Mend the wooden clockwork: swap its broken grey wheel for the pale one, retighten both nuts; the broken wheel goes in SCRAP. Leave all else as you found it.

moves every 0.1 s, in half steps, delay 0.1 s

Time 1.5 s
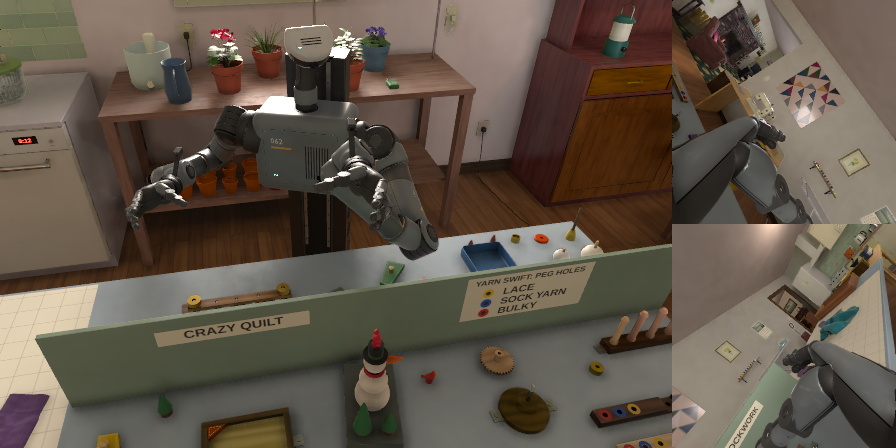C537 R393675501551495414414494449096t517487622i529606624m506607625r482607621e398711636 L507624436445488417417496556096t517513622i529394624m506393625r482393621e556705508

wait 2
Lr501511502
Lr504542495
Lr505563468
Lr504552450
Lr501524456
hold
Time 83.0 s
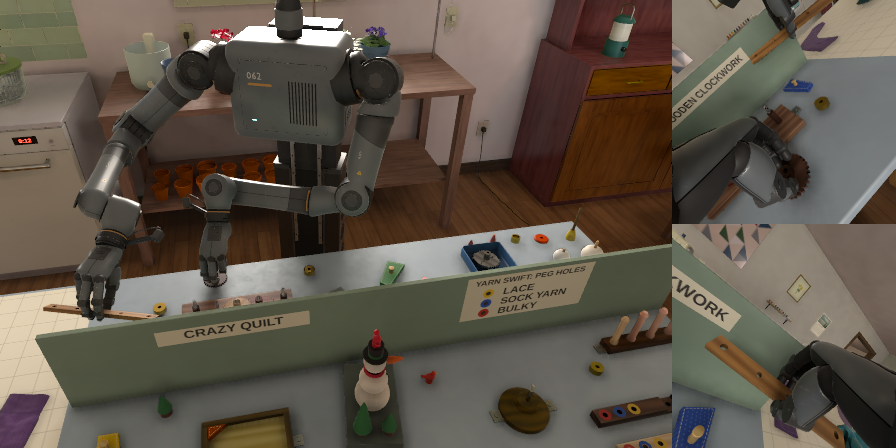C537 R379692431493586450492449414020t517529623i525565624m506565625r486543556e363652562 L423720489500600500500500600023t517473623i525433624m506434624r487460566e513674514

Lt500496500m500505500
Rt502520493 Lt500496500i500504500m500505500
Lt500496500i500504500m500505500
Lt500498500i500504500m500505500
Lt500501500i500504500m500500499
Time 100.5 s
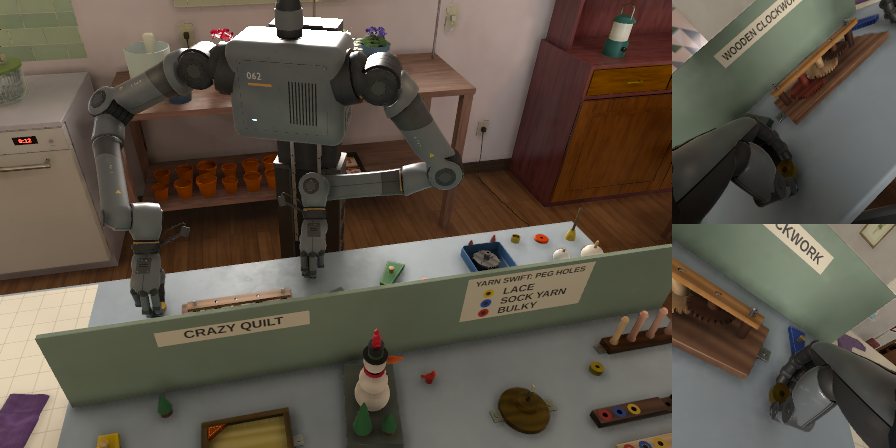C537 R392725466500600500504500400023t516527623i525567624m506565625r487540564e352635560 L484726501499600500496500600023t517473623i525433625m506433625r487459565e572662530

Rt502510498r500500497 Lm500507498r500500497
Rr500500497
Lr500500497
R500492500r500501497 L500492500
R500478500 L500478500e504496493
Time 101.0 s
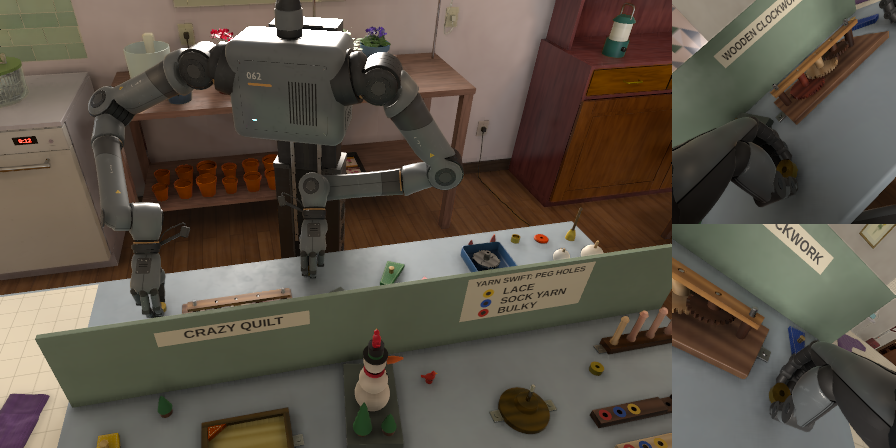C537 R392725466500600500504500400023t517527623i525568625m506565625r487540560e352635560 L484726501499600500496500600022t517472624i525434624m506433625r487459561e572662530

R507458498 L500462494r500499498e503496488
R518438495t501511497r500501498 L495444480
R533430486500498500500e494486492 L486438461500498500500t501487496i500506499m500507497r500499498
R551432481502494501500t501512497i499493498m500494498r500501499e499500481 L477444442500496500500t501485496m500508497r500499498
R565440475502494501500t501513497m500493498e505516468 L474448430501496498500t501484496i499507499m500509497r500499499
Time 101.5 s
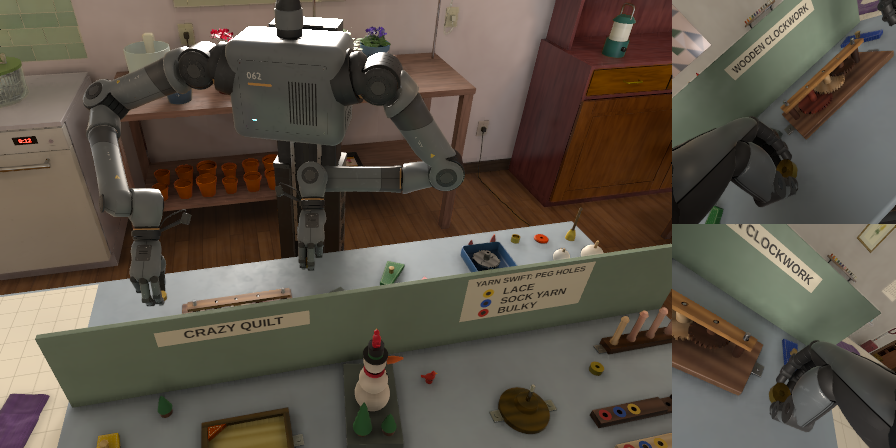C537 R396712465500600500504500400023t517527623i525568625m506565625r487542557e350631560 L483714497499600500495500600022t517472623i525434624m506433625r487458558e571662527

R573448470500492500500t501515496i499492498m500492497e511528460 L470448427501496498500
R575464471500492500500 L470452427500496500500
R569482476500494500500m500493497 L470460427500496500500
R550502483 L470476427498496499500e457508455
R521518491 L471498432498496499500e462504458
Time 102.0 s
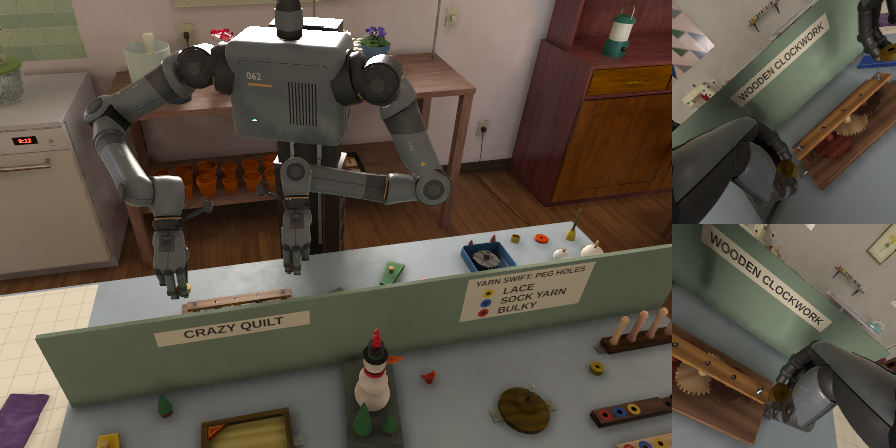C537 R415700458500600500511500401023t516527623i525567625m506565625r486543557e353638549 L475701477500600501491499600022t516472624i525434625m506433625r486458557e560668517

R504522499 L478516450e474502474
R499512502 L487524478e492502492
R499504502 L497520497
L501512502
hold
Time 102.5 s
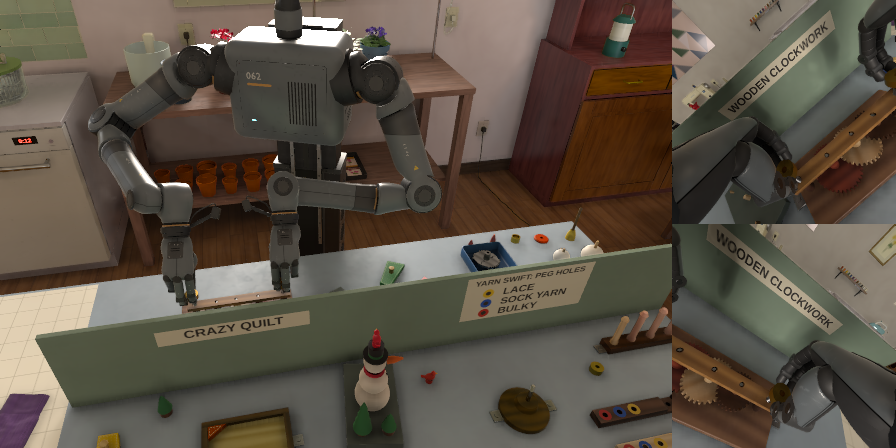C537 R418704457500600500511500401023t516527623i525567625m506565625r486543557e356642547 L470704466500600500489500599022t516472624i525434625m506433625r486458557e554668511

hold
hold
hold
hold
hold
hold
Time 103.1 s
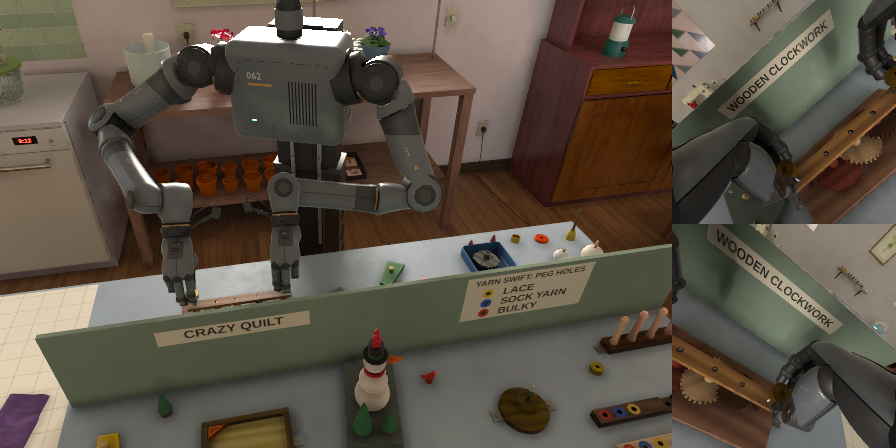C537 R418704457500600500511500401023t516527623i525567625m506565625r486543557e356642547 L470705466500600500489500599022t516472624i525434625m506433625r486458557e554668511

R500500500 L501500502
R502502501 L501504504500498500500
R502504501 L499506504
R502506501 L499506502
R500508500 L500508500
R500508500 L500510500
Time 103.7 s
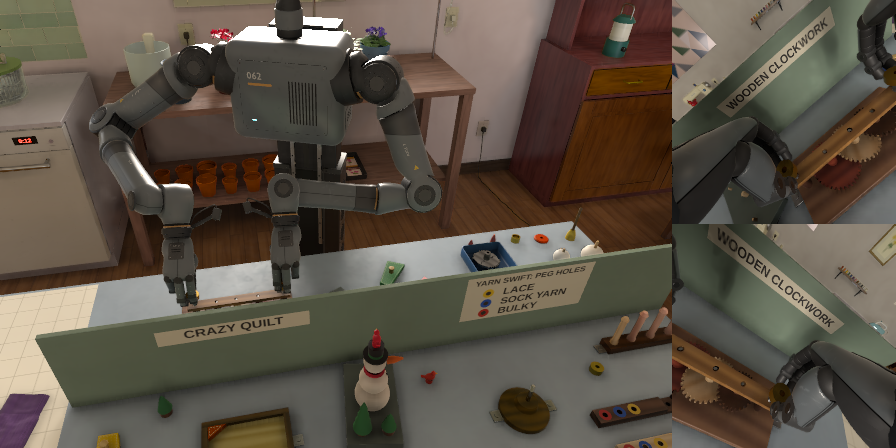C537 R418705457500600500511500401023t516527623i525567625m506565625r486543557e356642547 L470706467500600500488500599022t516472624i525434625m506433625r486458557e554669512

R500508500 L500510500
R502510501 L500510500
R500498500 L500498500
R500498500
hold
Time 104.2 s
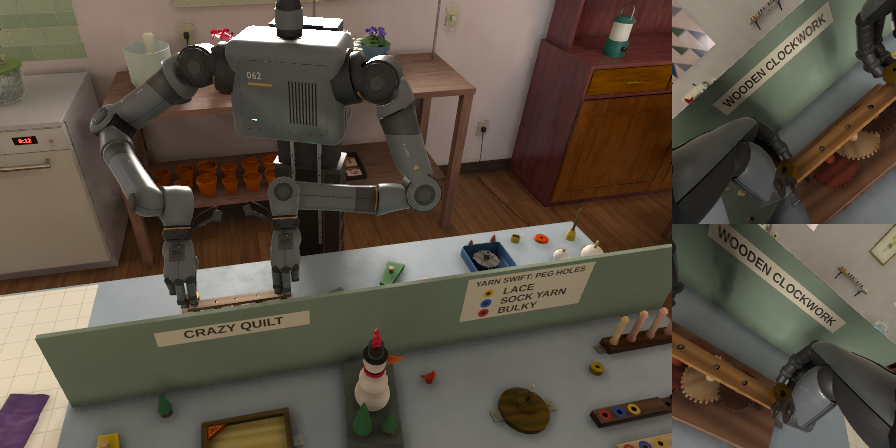C537 R418706457500600500511500401022t516527623i525567624m506565624r486543557e356642547 L470708467500600500488500599022t516472624i525434625m506433625r486458557e554669512

hold
hold
hold
R501502498500498500500t503515496
R501502496
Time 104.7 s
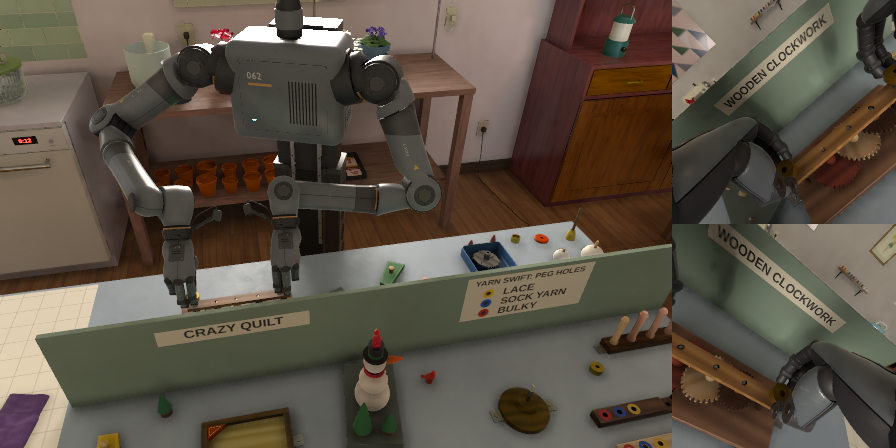C537 R418706457500600500511500401022t516527623i525567624m506565624r486543557e356642547 L470708467500600500488500599022t516472624i525434625m506433625r486458557e554669512

R502502499
R504502501
R503502503
R501502504
R497500503
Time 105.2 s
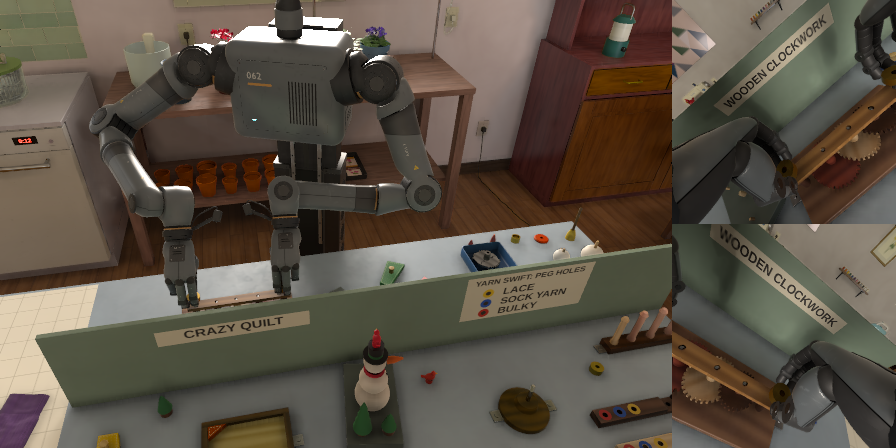C537 R418706457500600500512500401023t517527623i525567625m506564624r486543557e356642547 L470708467500600500488500599022t516472624i525434625m506433625r486458557e554669512

R495498503
R496498501 Lt503485496
R497500497
R497498495
R499498496
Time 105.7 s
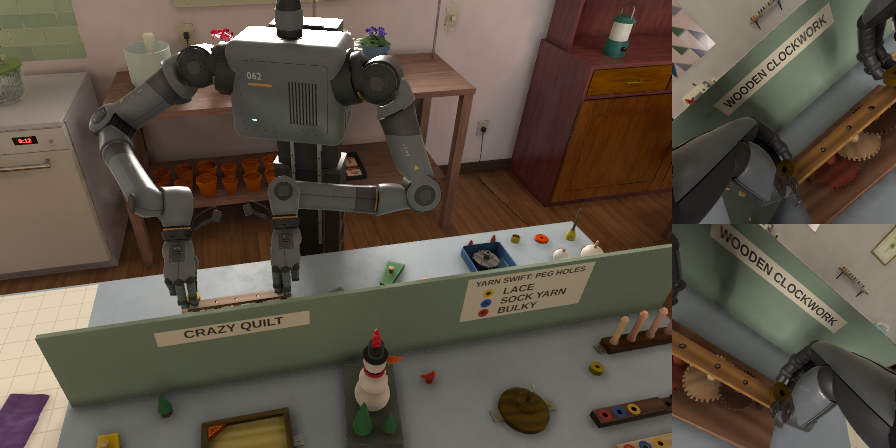C537 R418706457500600500512500401022t517527623i525568625m506565624r486543557e356642547 L470708467500600500488500599022t517472624i525434625m506433625r486458557e554669512

R501500498
R500500500
R499498502
hold
R500500500
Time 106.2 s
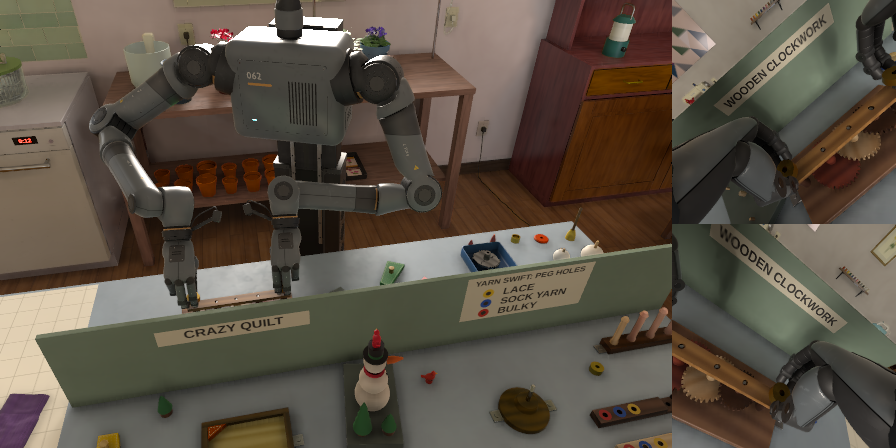C537 R418706457500600500512500401022t517527623i525568625m506564624r486543557e356642547 L470708467500600500488500599022t517472624i525434625m506433625r486458557e554669512

Lt500485496
hold
R500502500 L500502500
R500504500 L500504500
R500506500 L500504500
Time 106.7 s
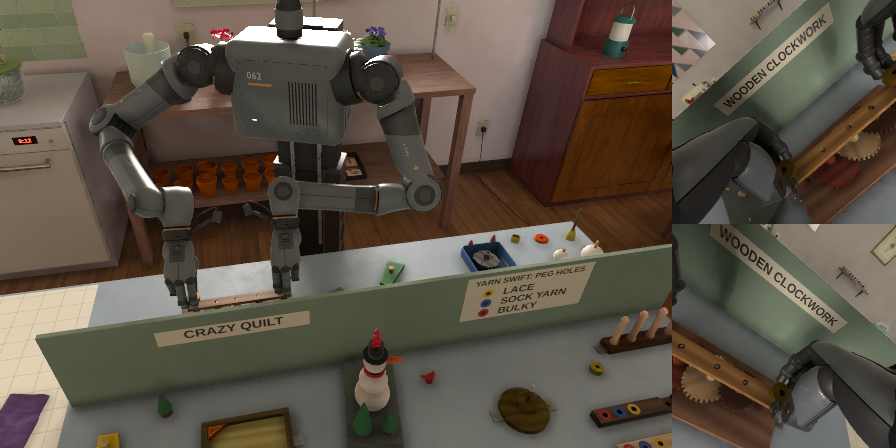C537 R418707457500600500512500401022t517527623i525568625m506564624r486543557e356642547 L470708467500600500488500599022t516472624i525434625m506433625r486458557e554669512

L500504500
R500502500
Rt501514496i499491497m500494498
hold
hold
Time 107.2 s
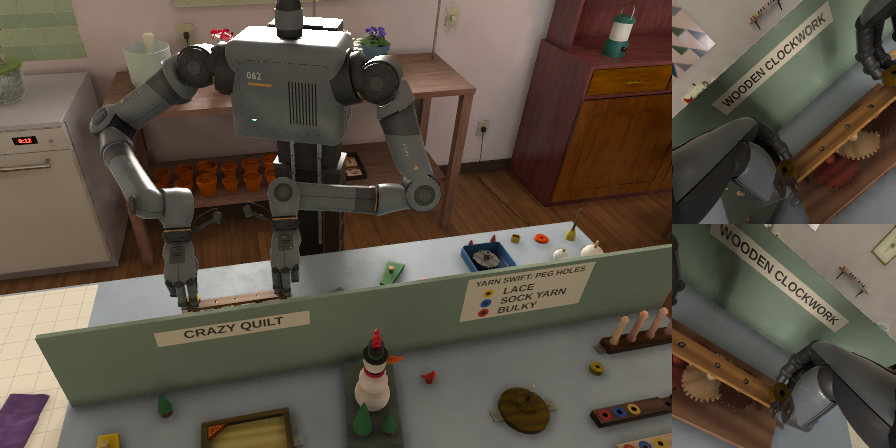C537 R418707457500600500512500401022t517527623i525567624m506564624r486543557e356643547 L470709467500600500488500599022t516472624i525434625m506433625r486458557e554669512

R500502500500512500500 L502500501502512501500
R498502501500526500500 L502502501502528501500
R499502502500540500500 L500502500499542502500
R500500500499552502500e534548503 L500502500499552502500
R500500500502558501500e523526475 L500502500500558500500
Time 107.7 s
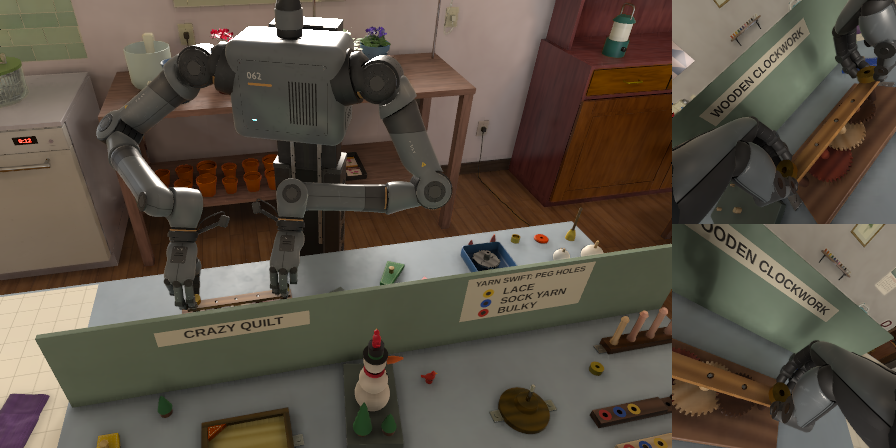C537 R418708457500600500489500401022t517527623i525567624m506564624r486543557e359647547 L470709467499600500512500599022t516472624i525434625m506433625r486458557e560665510

R502500501502558501500e495476428 L500502500500558500500
R500500500501558502500e488456409 L499502502500558500500
R500500500500558500500e505472421 L499502502500560500500
R500498500500558500500e521496439 L499502502500560500500
R500496500502556501500e527504447 L499500502499556502500
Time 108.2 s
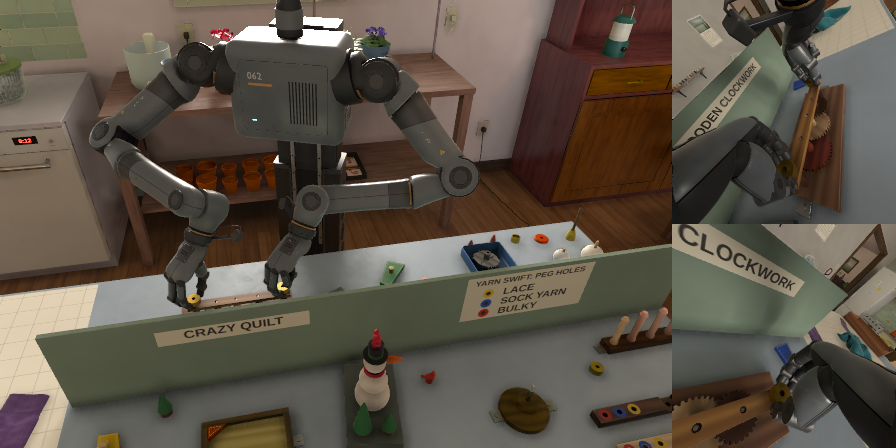C537 R418708457500600499438500422022t516527623i525567624m506564624r486543557e361645532 L470709467500600500562500578022t516473624i525435625m506434625r486458557e573652503

R500496500502544501500e521498454 L498500501501546502500
R502494501500532500500e514492464 L498498501502534501500
R500494500500516500500 L498498501500518500500
hold
hold
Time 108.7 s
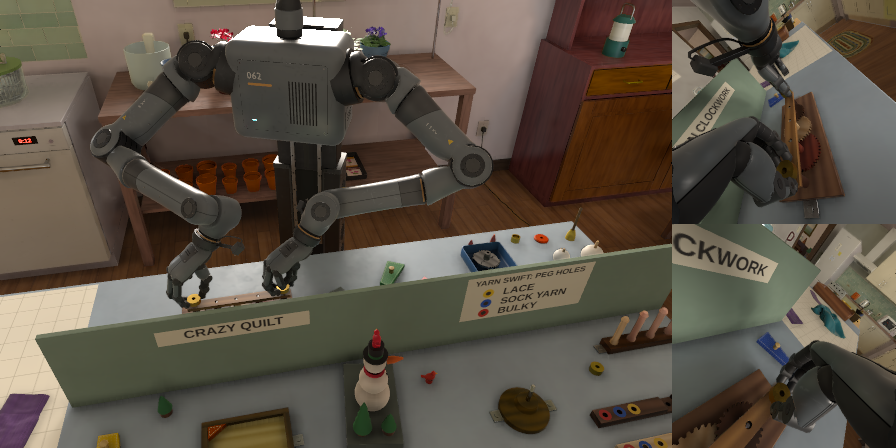C537 R418708457500600500417500444022t516527623i525567624m506564625r486543557e366644522 L471708466500600500583500555022t516473624i525435624m506434625r486458557e577641495

R500496500500500500500 Lt503483495i500506498
Rt501511498i500493499m500496499 Lt502487497i500504499m500506498
R498496499t500504500i500498500m500499500e495492495 Lt501496499i500501499m500502499
R497496497t500499500i500501500m500501500e494486490 L496500499t500501500i500499500m500499500
Ri500502500m500501500e495486488 L495500496t500501500i500499500m500499500
R497498495t501499500i500503500m500502500 L495500496t500501500i500498500m500498500
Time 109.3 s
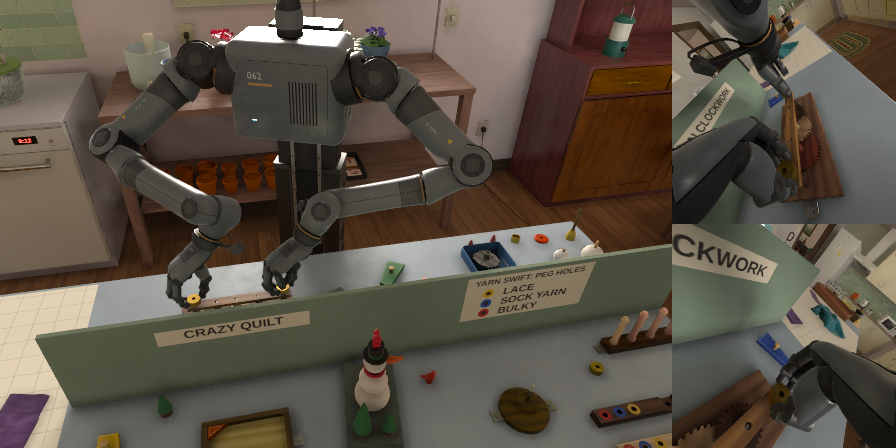C537 R418707456500600500417500444025t516525624i525567624m506565625r486543557e366643521 L470708466500600500583500555024t516475624i525435624m506433625r486458557e577642495

R496500493t501499500i500503500m500503500e497486489 L496502493t500501500i500497500m500497500
R496500491t501496500i501506500m500507500r500499502e497482487 L496502491t500504499i501494500m500494500r500501502
R497502489t501496499m500508500r500499505e497484487 L497502487t501505499i501493500m500494500r500501505
R496502484t502497499i500503500r500499505e500486485 L498502485r500501505
R492502475r500499506e500480479 L493502473r500501506
